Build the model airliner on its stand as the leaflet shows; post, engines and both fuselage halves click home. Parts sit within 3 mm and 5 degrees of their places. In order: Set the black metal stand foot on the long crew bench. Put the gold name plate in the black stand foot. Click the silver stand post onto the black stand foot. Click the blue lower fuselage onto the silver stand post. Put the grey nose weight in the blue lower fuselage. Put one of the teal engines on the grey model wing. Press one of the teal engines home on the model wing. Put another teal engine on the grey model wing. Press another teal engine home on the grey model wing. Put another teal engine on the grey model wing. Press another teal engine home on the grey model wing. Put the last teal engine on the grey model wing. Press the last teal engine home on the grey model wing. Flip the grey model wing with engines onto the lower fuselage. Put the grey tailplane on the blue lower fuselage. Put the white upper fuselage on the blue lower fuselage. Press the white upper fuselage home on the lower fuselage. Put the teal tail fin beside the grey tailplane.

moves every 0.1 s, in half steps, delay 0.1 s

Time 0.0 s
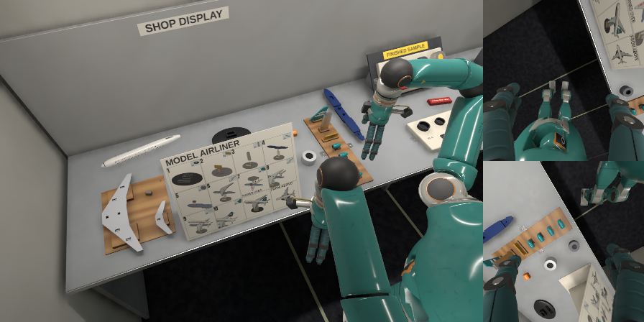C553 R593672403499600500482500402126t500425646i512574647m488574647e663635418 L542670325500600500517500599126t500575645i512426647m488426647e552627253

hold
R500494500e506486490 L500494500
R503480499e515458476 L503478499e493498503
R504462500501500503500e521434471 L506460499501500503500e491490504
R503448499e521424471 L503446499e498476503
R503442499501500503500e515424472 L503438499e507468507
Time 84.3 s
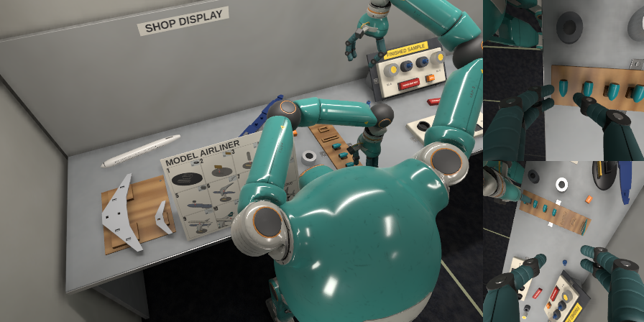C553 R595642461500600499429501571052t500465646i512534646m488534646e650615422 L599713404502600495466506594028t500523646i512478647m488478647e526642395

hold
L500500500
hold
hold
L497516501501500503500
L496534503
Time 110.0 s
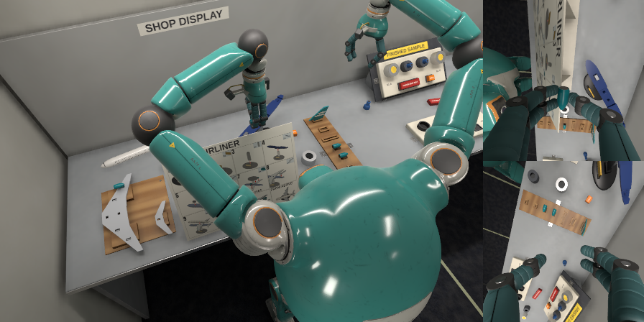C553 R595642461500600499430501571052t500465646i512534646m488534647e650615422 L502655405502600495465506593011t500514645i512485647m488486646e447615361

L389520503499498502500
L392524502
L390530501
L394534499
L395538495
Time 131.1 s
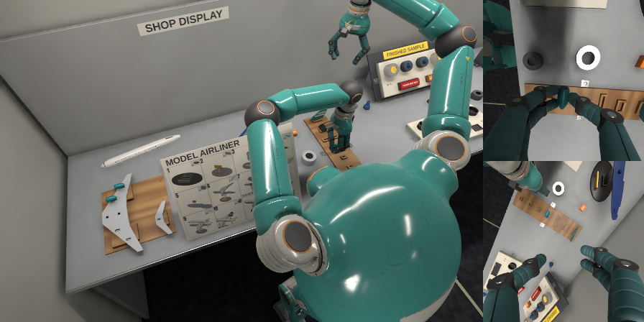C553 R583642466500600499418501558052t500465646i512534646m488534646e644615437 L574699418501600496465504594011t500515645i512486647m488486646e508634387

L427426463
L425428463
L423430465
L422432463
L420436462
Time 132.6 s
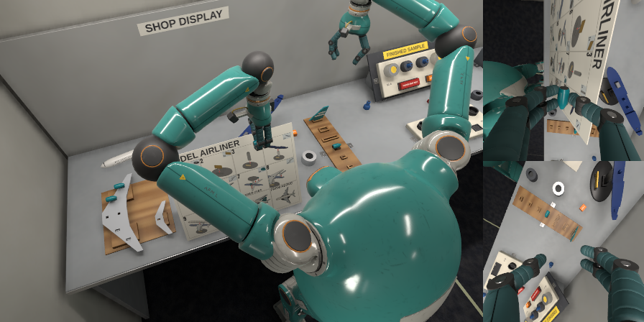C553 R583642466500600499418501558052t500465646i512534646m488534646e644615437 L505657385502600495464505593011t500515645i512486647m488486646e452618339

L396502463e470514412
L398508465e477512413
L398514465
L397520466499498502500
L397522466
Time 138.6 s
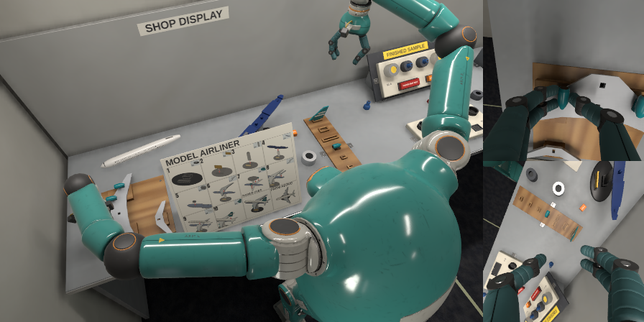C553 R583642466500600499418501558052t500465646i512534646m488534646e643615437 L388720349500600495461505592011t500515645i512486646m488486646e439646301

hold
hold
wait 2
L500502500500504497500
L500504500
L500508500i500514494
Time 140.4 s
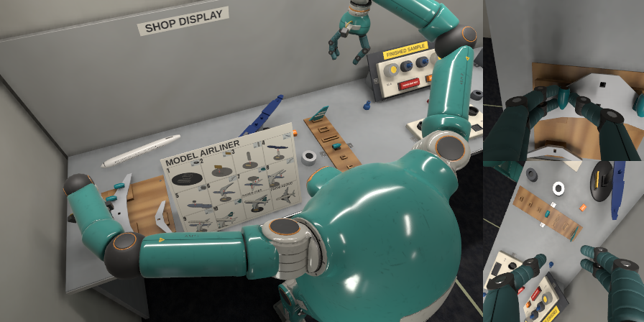C553 R583642466500600499418501558052t500465646i512534646m488534646e643615437 L388720349501600495463505593012t500515645i512486646m488486646e439647301

Lt500501500i500499500m500499500
Lt500502500i500498500m500497500
Lt500503500i500496500m500496500
Lt500506500i500494500m500494500
hold
Lm500496500
hold
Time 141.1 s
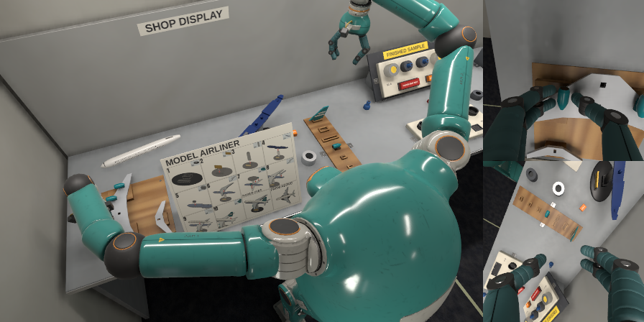C553 R583642466500600499418501558052t500465646i512534646m488534646e643615437 L388721349501600495463505593024t500521645i512480647m488480646e439647301

hold
L500492500
L500474500
L505468494502502501500
L513478480504504501500
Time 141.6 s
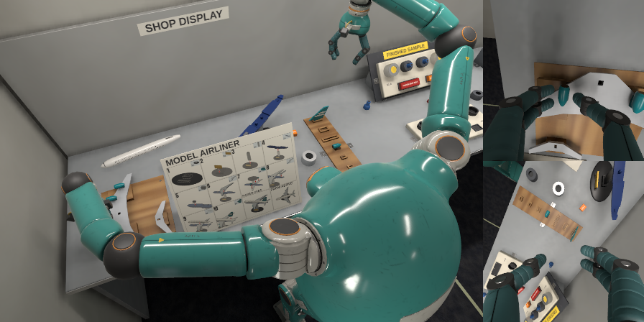C553 R583642466500600499418501558052t500465646i512534646m488534646e643615437 L388717349501600495463505593027t500523645i512478647m488478646e439646301

L518492474507504501500
L515498478507504501500
L509500489
L504500495503502500500
hold
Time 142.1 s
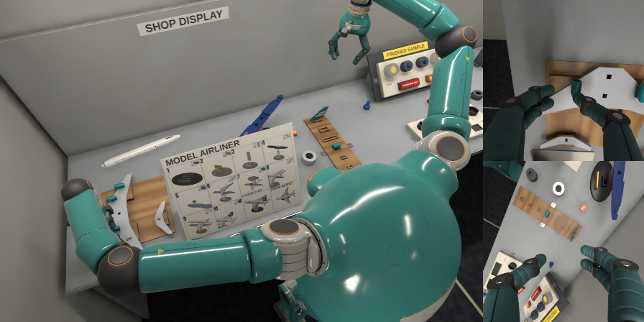C553 R583642466500600499418501558052t500465646i512534646m488534646e643615437 L391715344500600499466501594027t500523645i512478647m488478646e441641292

hold
hold
L500502500
L501506498
L501510498
L501512496
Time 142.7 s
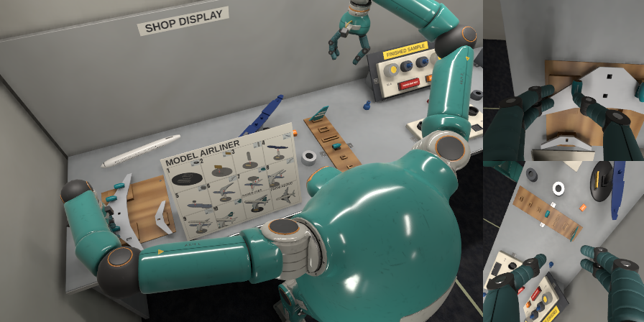C553 R583642466500600499418501558052t500465646i512534646m488534647e643615437 L391716344500600500467500594027t500523645i512478647m488478646e441641291

L501514496
L502518494
L502522494t500501501
L503526492
L505530491
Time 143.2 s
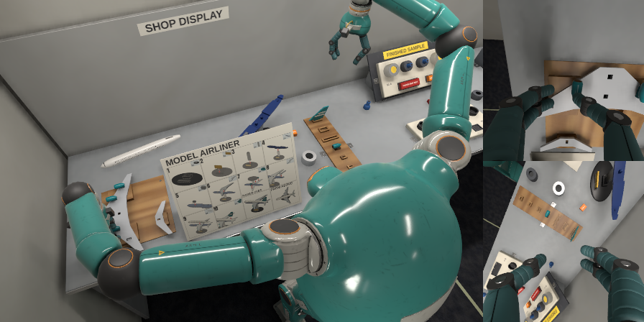C553 R583642466500600499418501558052t500465646i512534646m488534647e643615437 L391717344499600502466498594026t500522644i512478647m488478646e441641291

L505532491
L504536488t500502502
L504540488
R494500501 L496504499500500500500
Lt500503503
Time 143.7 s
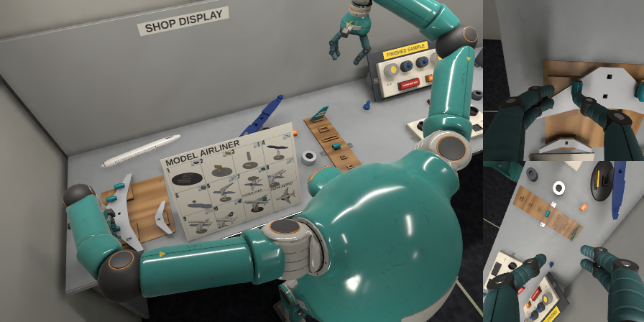C553 R584643466500600499418501558052t500465646i512534646m488534647e643615437 L392717344498600504466496594027t500522644i512478647m488478646e442641289

hold
Lt500500501
hold
Lt500499500
L500504500
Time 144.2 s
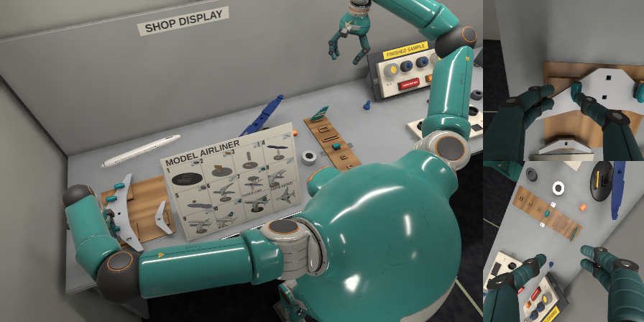C553 R583642466500600500418501558052t500465646i512534646m488534646e644615437 L391717344497600504466495594029t500525647i512478647m488478646e442641289

L500496503t500499499
L499484504t500499499
L498478506
L498480506
L499488504
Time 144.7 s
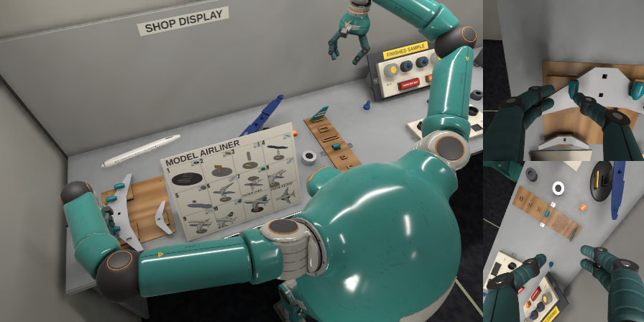C553 R583642466500600500418501558052t500465646i512534646m488534646e644615437 L391714345498600504466496594028t500523646i512478647m488478646e442640290

hold
hold
hold
R500502500500508500500t500507500i500493500m500493500 L510482503
R503502500500516500500t500512500i500488500m500488500 L525460507498500499500
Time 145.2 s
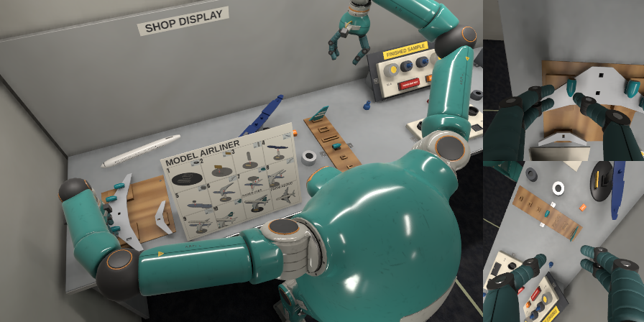C553 R583643466500600500419501558051t500465646i512534646m488534647e644615437 L391712346498600503466496594027t500523646i512478647m488478646e441640290

R507504501500524500500t500512500i500488500m500488500 L544444515
R509506502500532500500t500510498i500493499m500493499 L563438520
R506506502500536500500t500503500i500498500m500498500 L575434524498500499500
R506504502500538500500t500509497i500493498m500493498 L581432526
R507506501500540500500t500519492i500485495m500485495 L583434530
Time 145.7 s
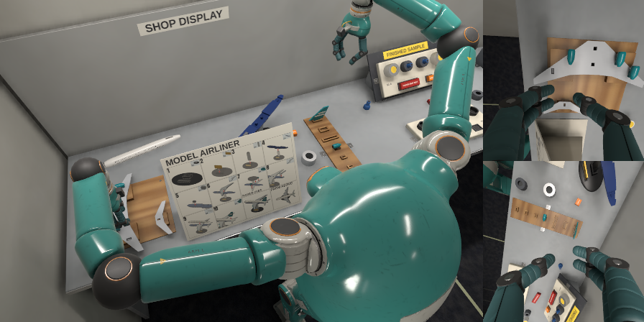C553 R584643466500600499437500578026t500479645i512522646m488522646e645615436 L406696350498600502466497594028t500523646i512478647m488478646e444634285

R509506502500540500500t500503500i500498500m500498500 L584436529
R509506502500538500500t500492503i500504502m500504502 L584438529498500499500
R509504502500538500500i500508503 L586438530
R507504501501538498500e507494495 L588442531
R506504502501538498500 L588442531
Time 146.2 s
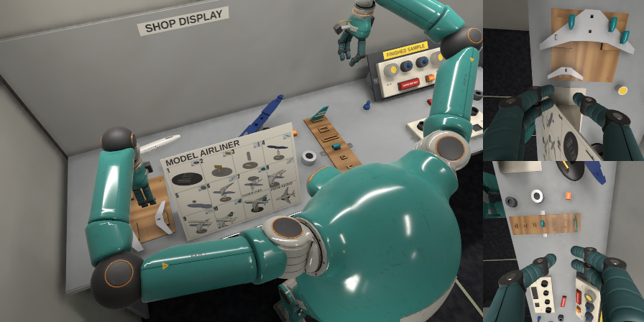C553 R587645467500600499470501595023t500479645i512520646m488520646e647616436 L429679358498600502466498594028t500523646i512478647m488478646e445630285

R507504501500540500500 L589444533
R509506502500540500500 L591446534497500498500e490490545
R509506502500538500500 L594450536
R508504503500538500500 L593452538
R506510502498538499500 L593460538
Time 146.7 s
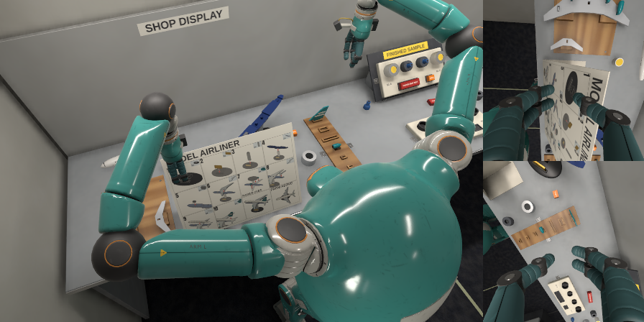C553 R589646467500600500506500600025t500478646i512520646m488520647e649614434 L454664367498600501466499594028t500523646i512478647m488478646e443628295

R506504502500538500500 L594458539500500497500
R507504501502538501500 L596464540e506478579
R509504502500540500500 L599468540e516464579
R509504502500540500500 L600474541498500499500e521466583
R509502502500538500500 L599478543e531460583
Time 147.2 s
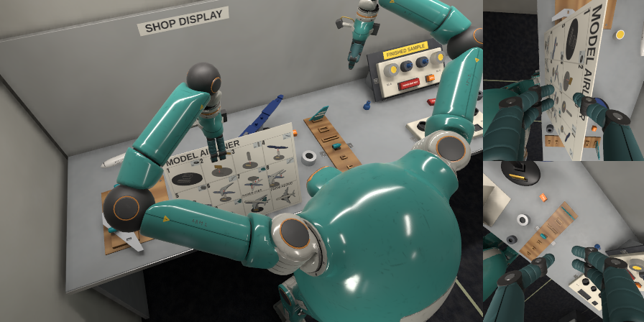C553 R590647467500600499542501591025t500478646i512520646m488520647e651615434 L480654378499600500466500594028t500523646i512478647m488478646e444623316

R507506501500538500500 L598486544e537458578
R507504501501538498500 L599490546500500497500e544464583
R507504501501538498500 L599496548e544476583
R508506503500538500500 L599504548
R508504503500538500500 L598508547498500499500
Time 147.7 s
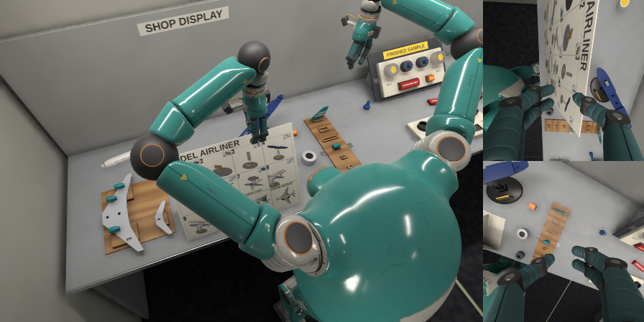C553 R592648468501600499571500570025t500478646i512520646m488520647e653615433 L507651391500600499466501594028t500523646i512478647m488478646e454613339

R509504502500540500500 L598516547
R507504501500540500500e509492492 L598524547
R507504501500538500500 L594530546
R507504501500538500500 L592536545500502497500
R507506501500538500500 L589544545
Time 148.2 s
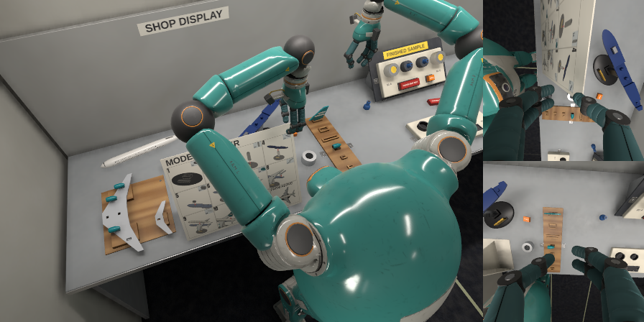C553 R595649468500600499592500540025t500478646i512520646m488520647e655614432 L533657403500600497466502594028t500523646i512478647m488478646e471611361

R509506502501538498500 L586552546
R509506502501538498500 L585556544
R507504501500540500500 L582560542500500500500
R507504501500540500500 L577564541
R506504502500538500500 L573570543500498497500
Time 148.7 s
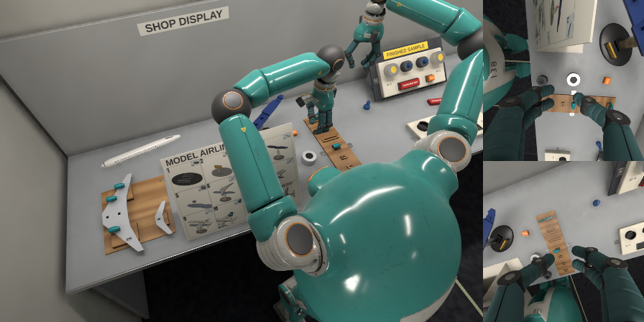C553 R597651468500600499600500504025t500478646i512520646m488520647e656614431 L556672415500600496467504594028t500523646i512478647m488478646e491617377

R506504502500538500500 L570574543
R509504502500538500500 L566574542
R509504502500538500500 L565578544
R509506502502538501500 L559580544500502500500
R507506501501540498500 L553580542
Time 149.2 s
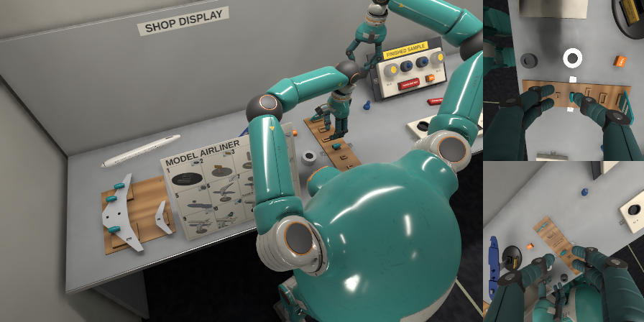C553 R599652469500600499595500469025t500478646i512520646m488520647e658615430 L574692427501600496466504594028t500523646i512478647m488478646e511629386

R507504501501540498500 L546574539
R507504501500538500500e505494494 L539564534501498498500
R509504502500538500500 L529552528
R507504501500538500500 L524542521
R506506502500534500500 L516528515
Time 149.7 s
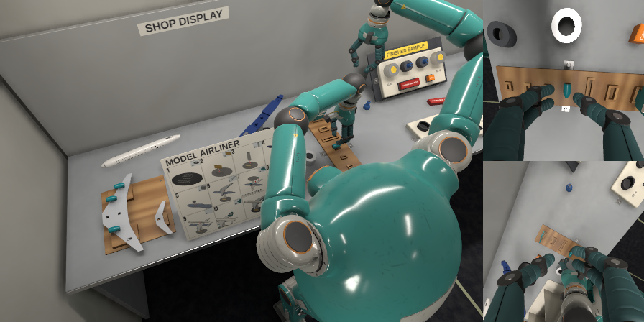C553 R601653469500600500577500436025t500478646i512520646m488520647e660614429 L585710437501600495466505594028t500523646i512478647m488478646e530642388

R506504502500530500500 L510516510
R504502501500524500500 L503508505
R503502500500520500500
R503502500500514500500
R502500501500508500500
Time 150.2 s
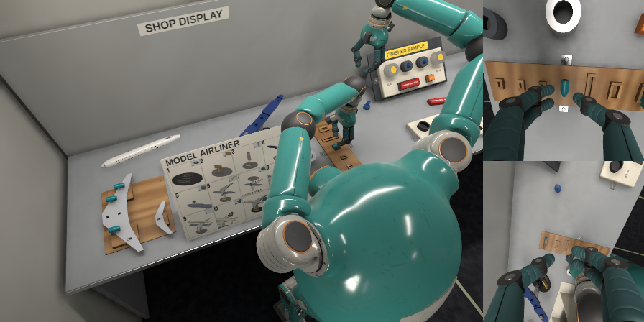C553 R602654470500600500559500420025t500478646i512520646m488520647e661615429 L587713439502600496466505594028t500523646i512478647m488478646e535646388

hold
R500500500
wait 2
L500518503
L500534503499500502500
L500540500
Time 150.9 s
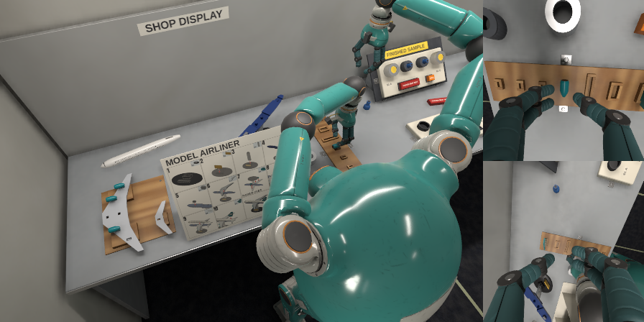C553 R602654470500600500558500418025t500478646i512520646m488520647e661615428 L587714439502600496466504594028t500523646i512478647m488478646e535647388

L500536500
L500528500
L501518498
hold
L500504500
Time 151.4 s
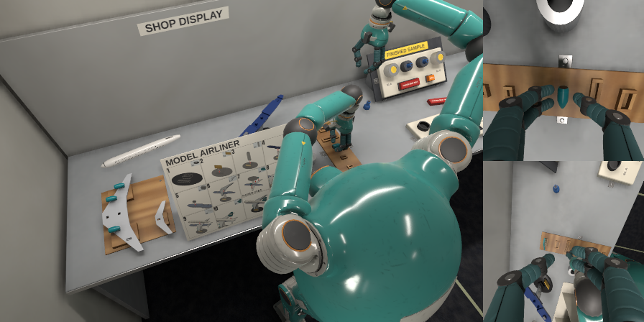C553 R602654470500600500558500418025t500478646i512520646m488520647e661615428 L587723439501600495466505594028t500523646i512478647m488478646e537652387

Lt500495500i500504500m500504500
Li500505500m500505500
Lt500495500i500505500
Lt500494500i500505500m500505500
Lt500495500i500505500m500505500
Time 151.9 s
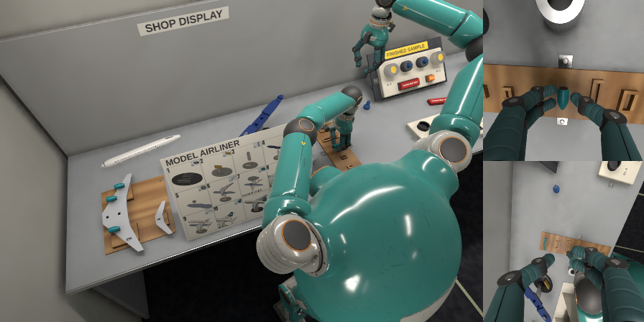C553 R602654470500600500558500418025t500478646i512520646m488520647e661615428 L587723439501600495466505594019t500519646i512482647m488482646e537652387

Lt500494500i500505500m500505500
Lt500498499i500502499m500501500
Lt500492497i500506498m500504498
Lt500487494i500510496m500509496
Lt500483492i500513495m500512495
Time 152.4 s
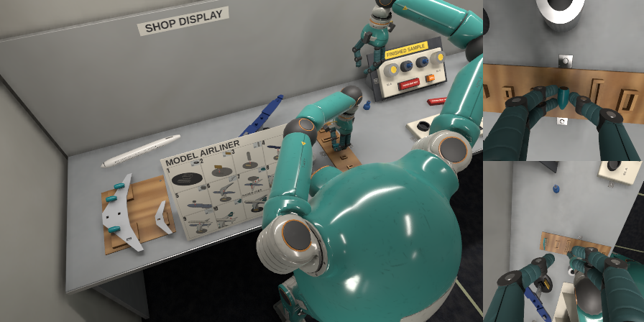C553 R602654470500600500558500418025t500478646i512520646m488520647e661615428 L587723439501600495466505594014t500516646i512484647m488485647e537652387

L500496500
L500482500t500484493i500514495m500512496
L500470500i500514494
L500472500m500513495
L500480500
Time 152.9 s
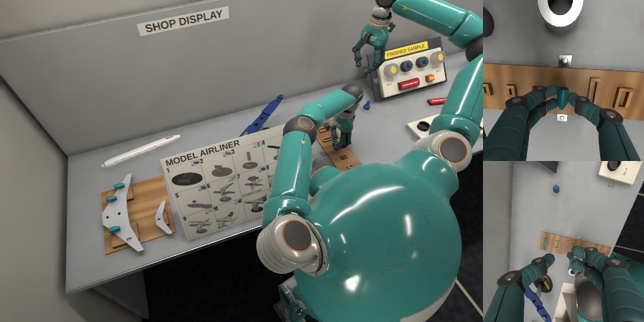C553 R602654470500600500558500418025t500478646i512520646m488520647e661615428 L587720439501600495466505594011t500514645i512485647m488485646e536650388

L500488500
hold
hold
hold
L492484491
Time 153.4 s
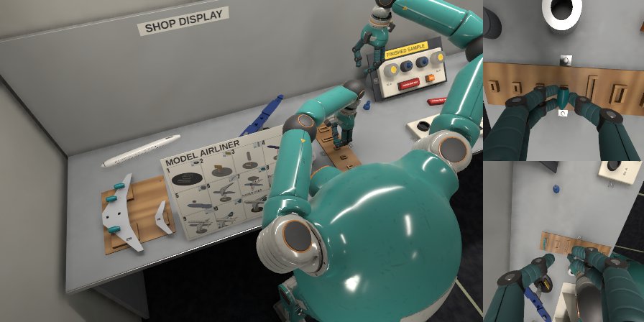C553 R602654470500600500558500418025t500478646i512520646m488520647e661615428 L587717439501600495466505594011t500514645i512485647m488485646e536648388

L481466479
L466448468
L457436458
L449426455
L445422451
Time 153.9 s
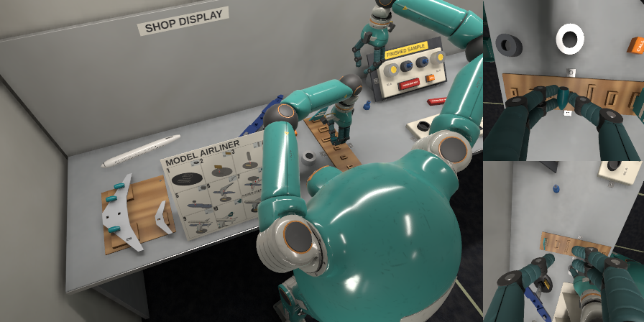C553 R602654470500600500558500418025t500478646i512520646m488520647e661615428 L579705431501600496466504594011t500514645i512485647m488485646e522639389

L443422452
L441424453
L436424452
L435428453
L431432455
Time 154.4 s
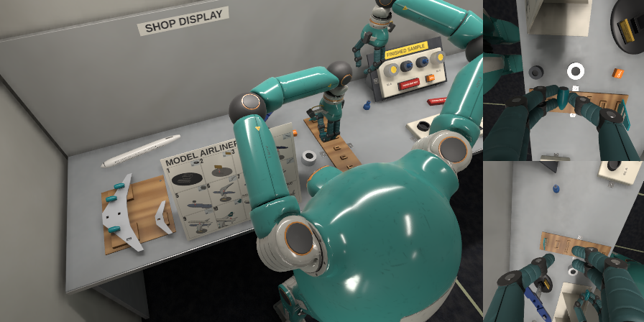C553 R602654470500600499558500418025t500478646i512520646m488520647e661615428 L563684418501600496466504594011t500514645i512485647m488485646e501625383

L428432456
L422436456497498500500
L420440457
L418446455
L415452456
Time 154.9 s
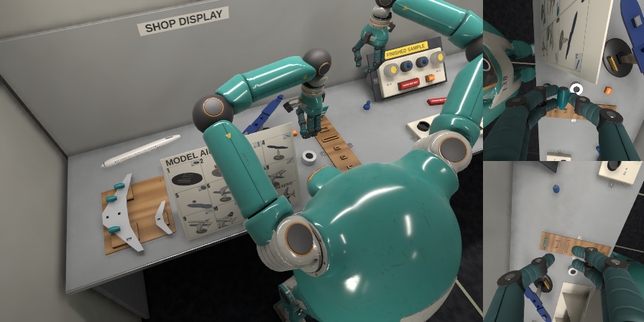C553 R602654470500600499558500418025t500478646i512520646m488520647e661615428 L542667406501600495465505594011t500514645i512485647m488485646e481616371

L412458456
L410464456
L405470455
L404476454500498500500
L404484454
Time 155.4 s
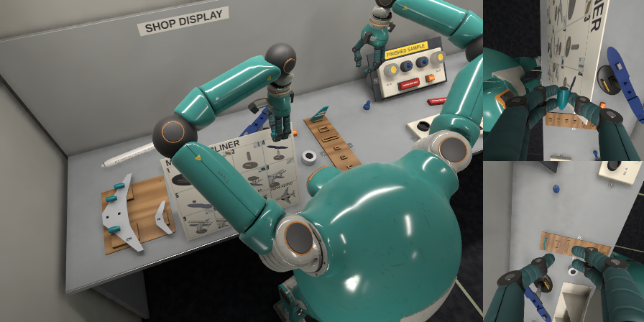C553 R602654470500600499558500418025t500478646i512520646m488520647e661615428 L518657393502600495465505593011t500514645i512485647m488485646e463614352

L402490456e452508419
L401498457e456512414
L401504457e463516417
L400508459499498502500
L400516459
